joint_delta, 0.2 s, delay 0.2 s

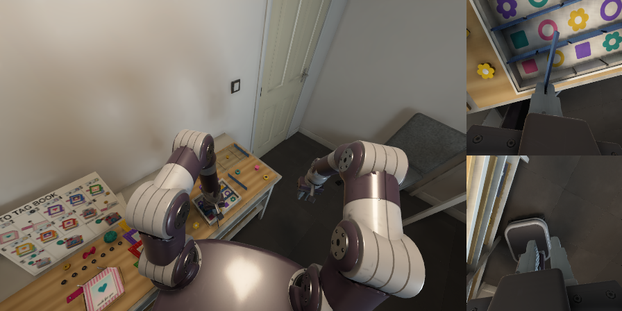R joints 6 23 37 90 1 30 -7, 443 -230 1022, 0 0 -100, 0 -100 0, 20. L joints -3 20 54 104 -12 1 41, 323 175 929, 1 0 -100, 44 -90 0, 2. Torso joints 840. Base. Camera 19 17 1715, 65 14 -74, 21 -98 0

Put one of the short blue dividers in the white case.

L517551431533410486393498
